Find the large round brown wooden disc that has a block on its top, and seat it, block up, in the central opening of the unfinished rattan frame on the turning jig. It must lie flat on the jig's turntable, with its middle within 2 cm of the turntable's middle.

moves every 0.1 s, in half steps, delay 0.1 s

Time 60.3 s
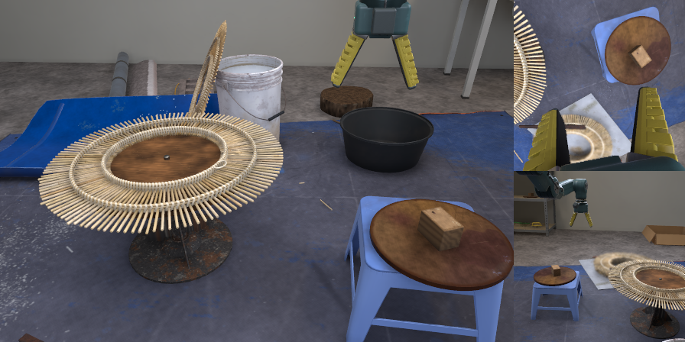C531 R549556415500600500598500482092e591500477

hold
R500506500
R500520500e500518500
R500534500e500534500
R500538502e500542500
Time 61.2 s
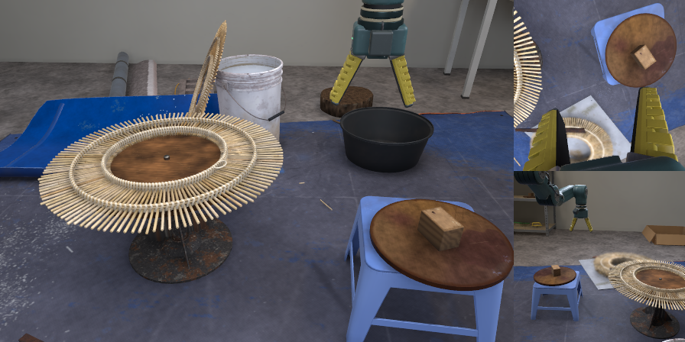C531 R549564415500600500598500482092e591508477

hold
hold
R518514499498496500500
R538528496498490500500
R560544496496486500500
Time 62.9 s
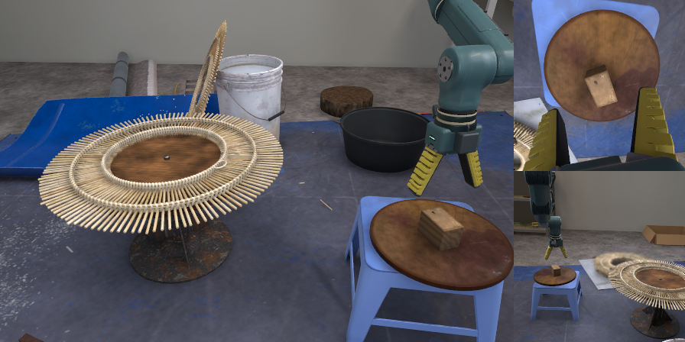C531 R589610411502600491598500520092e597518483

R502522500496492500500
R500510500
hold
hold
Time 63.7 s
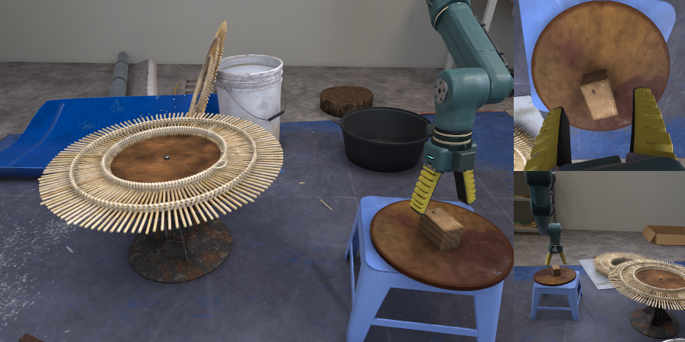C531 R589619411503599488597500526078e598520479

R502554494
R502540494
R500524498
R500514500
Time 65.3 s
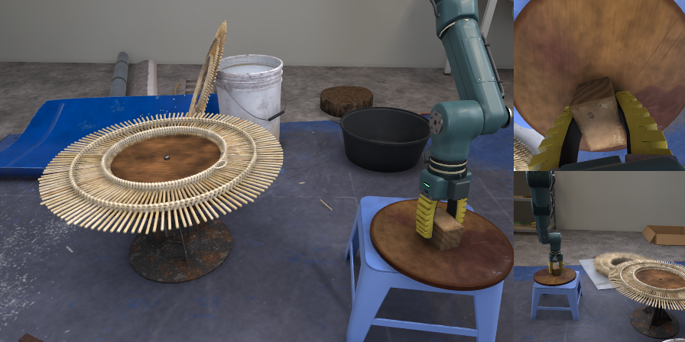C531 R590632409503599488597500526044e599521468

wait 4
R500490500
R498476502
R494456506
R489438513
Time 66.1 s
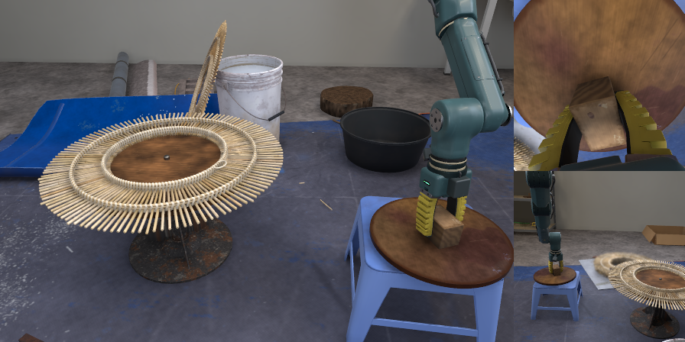C531 R590630410503599488597500526044e599521470

R480426531
R471424546
R464432560
R458440564
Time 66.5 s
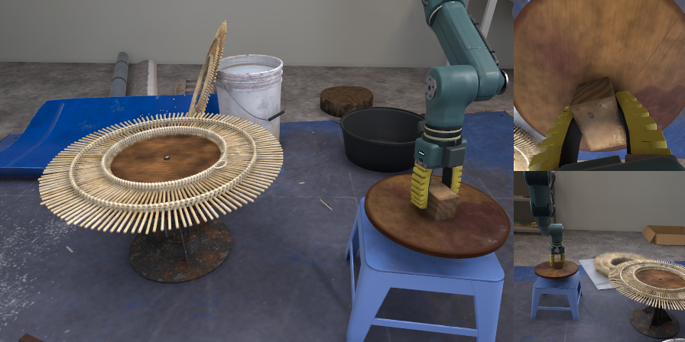C531 R586616416503599488597500526044e597520486

R456448569
R453454573
R451462577
R451468577
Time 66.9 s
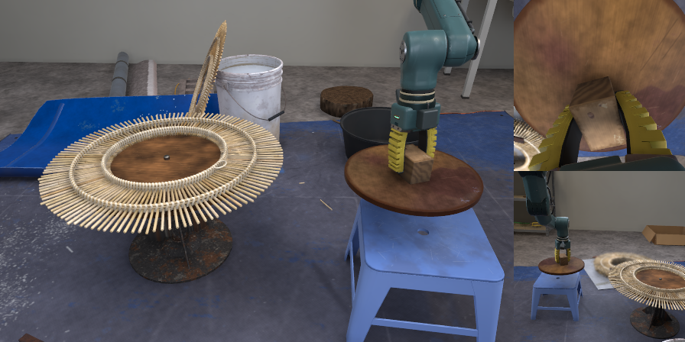C531 R577604432503599488597500526044e598515503

R456476571
R460484562
R469490548
R476494533
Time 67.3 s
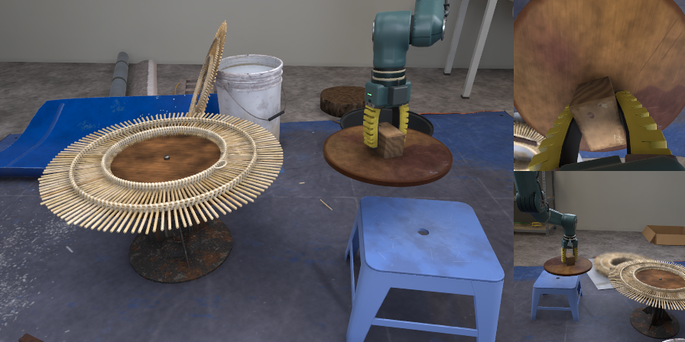C531 R568599447503599488597500526044e604512511

R487498517
hold
hold
hold
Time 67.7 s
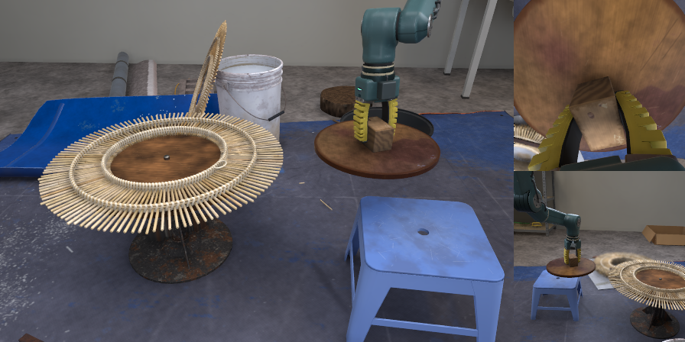C531 R564599452503599488597500526044e607511512

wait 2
B500496500
B500488500
B500479500
B500471500
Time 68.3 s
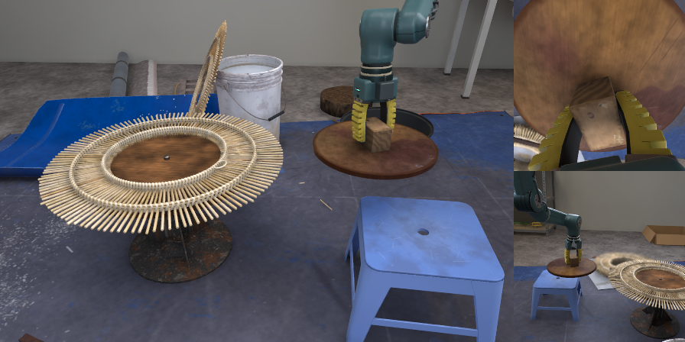C531 R562599452503599488597500526044e604511512

B500464500
B500456500
B500450500
B500444500
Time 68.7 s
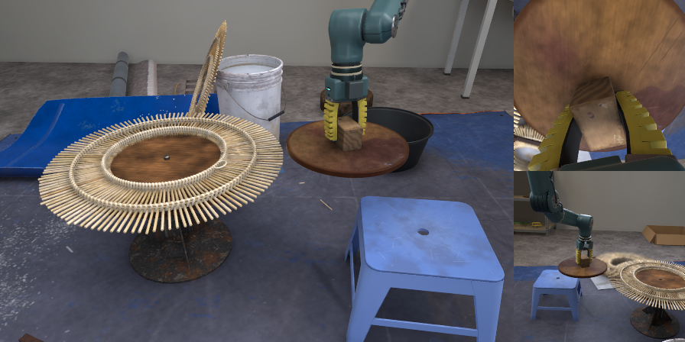C531 R546599455503599488597500526044e590511515

B500439500
B500435500
B500432500
B500430500
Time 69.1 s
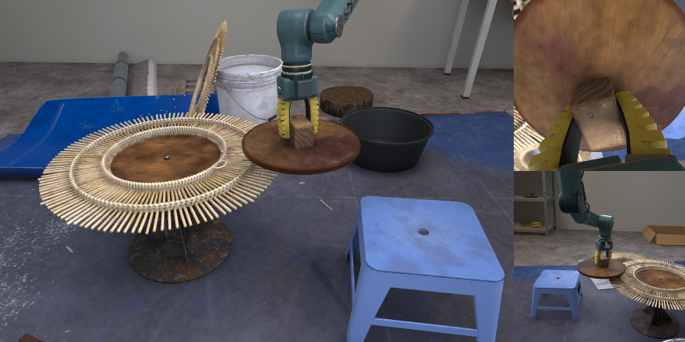C531 R519599460503599488597500526044e564511519

B500429500
B500429499
B500430499
B500431500
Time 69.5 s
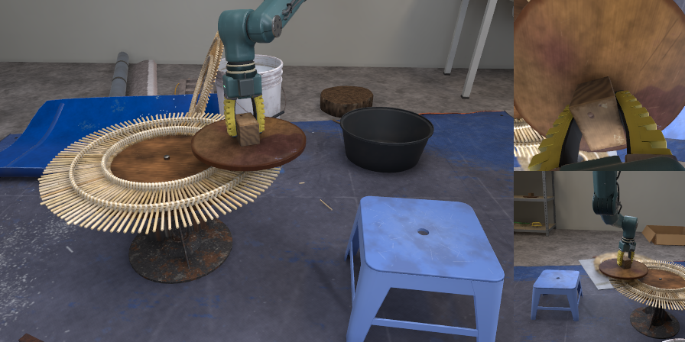C531 R489599465503599488597500526044e534511525

B500434500
B501439500
B501444500
B500450500
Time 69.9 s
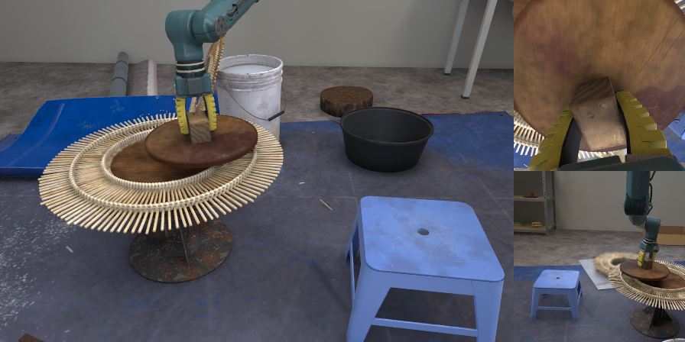C531 R461599470503599488597500526044e506511529

B499456500
B500463500
B501470500
B500479500
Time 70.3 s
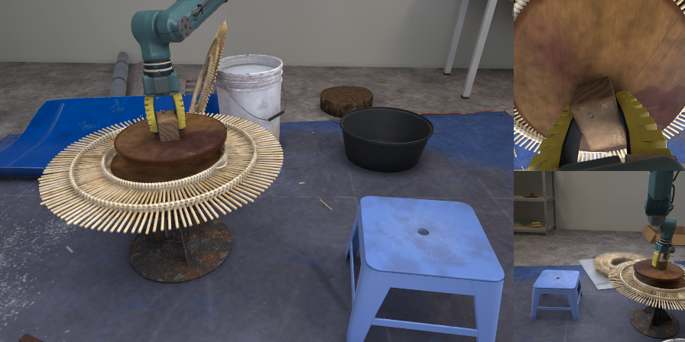C531 R443599474503599488597500526044e487511533

B499487500
hold
hold
hold
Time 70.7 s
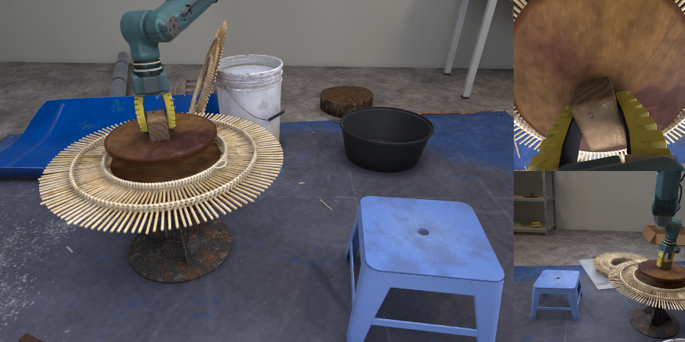C531 R439599475503599488597500526044e481511534

hold
hold
R498510502
R500524500
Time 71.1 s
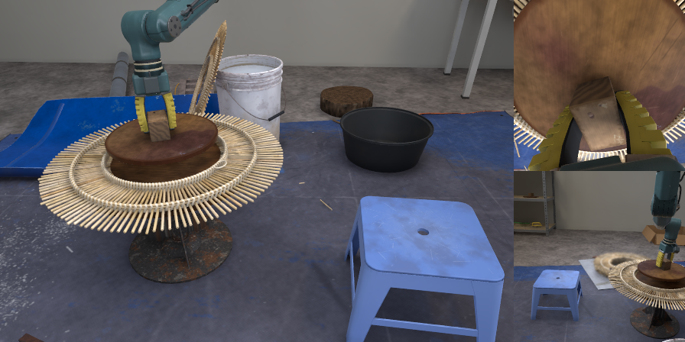C531 R439599475503599488597500526044e481511534

R500532502
R500532502
R500530502
R500524500
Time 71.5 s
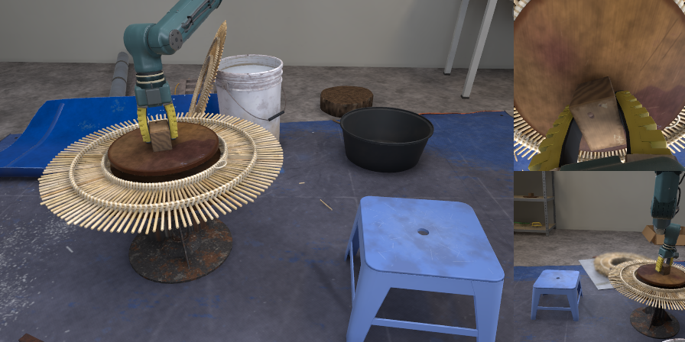C531 R439607475503599488597500526044e480513532

R500518498
R500512500
R500510500
R498510500
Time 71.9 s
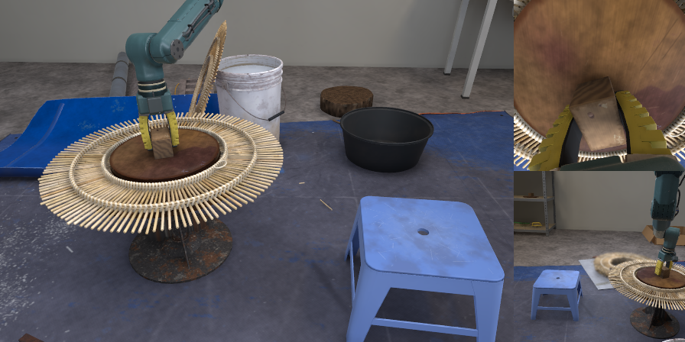C531 R439611475503599488597500526044e479515531

R498510498
R500508502
R500502500
hold
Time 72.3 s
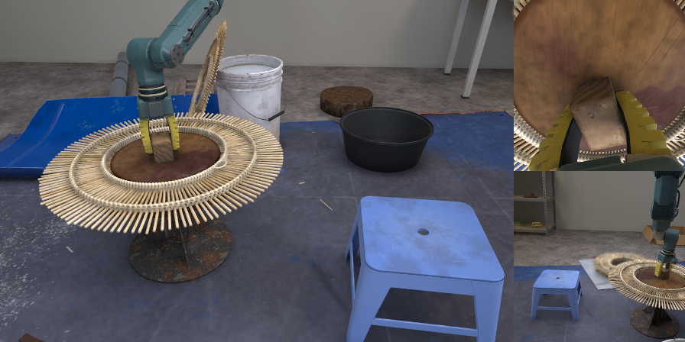C531 R439613475503599488597500526044e479516530

hold
R498502500500500500525
hold
hold
R502500502
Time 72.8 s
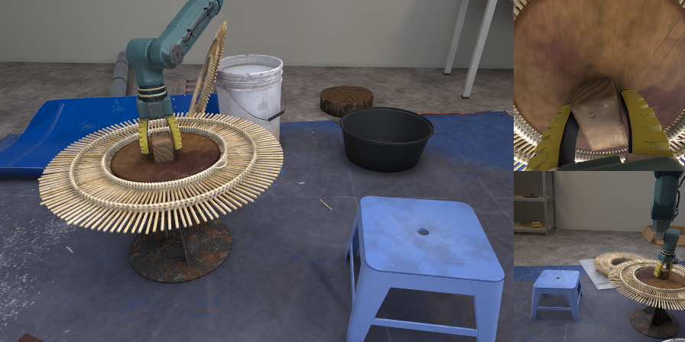C531 R439614474503599488597500526065e479516529

hold
hold
R500490500500500500512
R500474502
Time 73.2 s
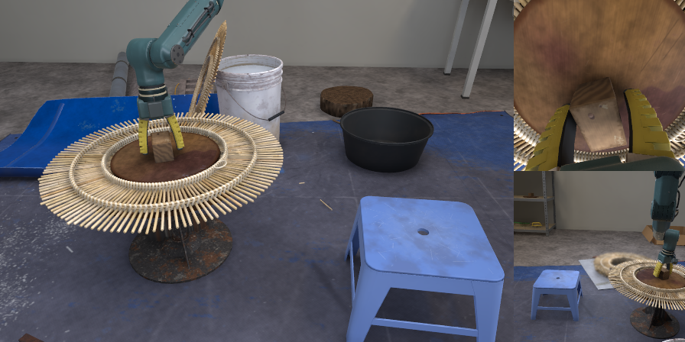C531 R439613475503599488597500526067e479516530

R498454506500500500523
R497434510
R497420510
R497416510
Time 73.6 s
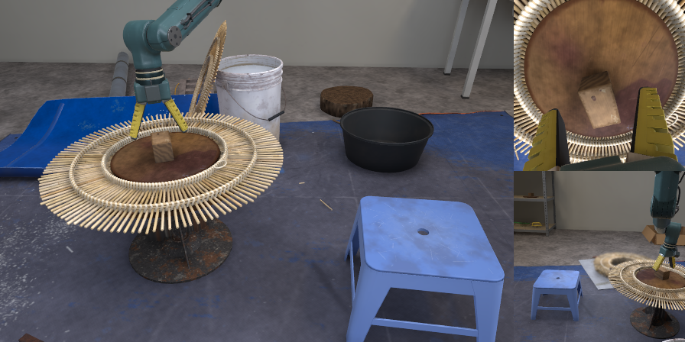C531 R438602476503599488597500526092e481513533

R497424510
R498438508
R500460506
R500484502
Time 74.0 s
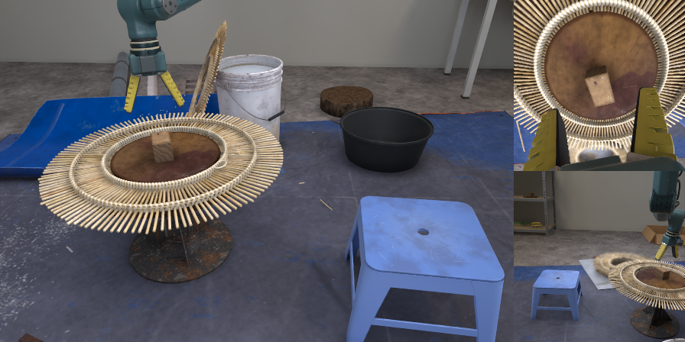C531 R438587478503599488597501526092e484508538

hold
R500500498
hold
hold
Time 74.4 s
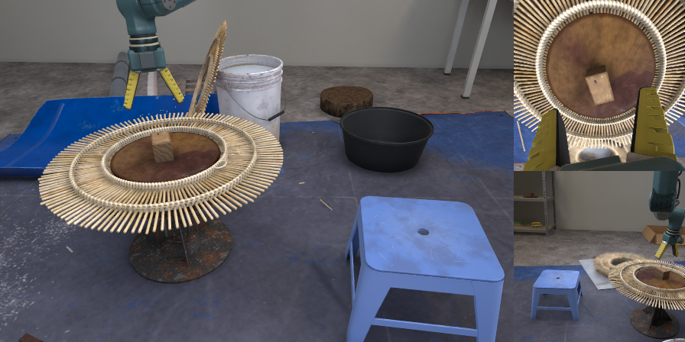C531 R438586478503599488597500526092e485507538

hold
hold
hold
hold
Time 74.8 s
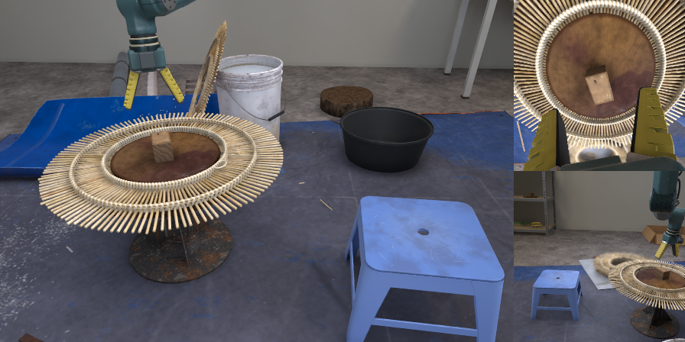C531 R438586478503599488597500526092e485507538

hold
hold
hold
hold
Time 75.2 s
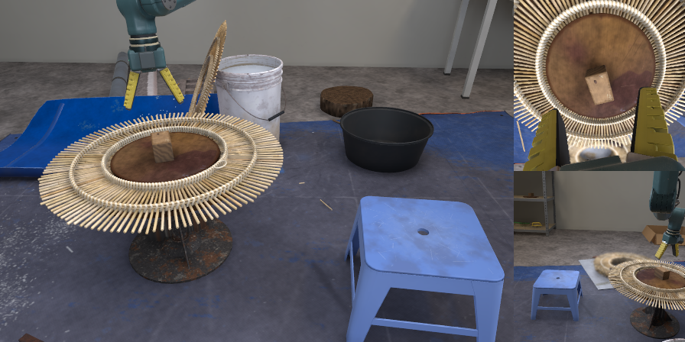C531 R438586478503599488597500526092e485507538

done
